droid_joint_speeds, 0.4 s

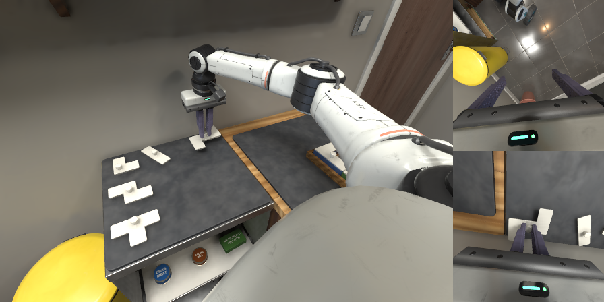R joints 85 51 -84 60 83 -85 30, 590 -459 56, 12 -5 -99, 37 93 0, 16. L joints 11 111 -11 123 -72 79 -110, 322 416 127, 0 0 -100, -68 73 0, 128. Torso joints 359. Base. Head -48 40. Camera 128 -63 478, 52 -57 -64, -74 -67 0

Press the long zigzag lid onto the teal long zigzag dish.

[0.31, 0.52, -0.03, 0.59, 0.14, -0.28, -0.32, 1.00, -0.01, 0.00, 0.01, 0.00, 0.00, 0.00, 0.00, 0.00, 0.001, 0.000, 0.000, 0.000, 0.00, 0.00]
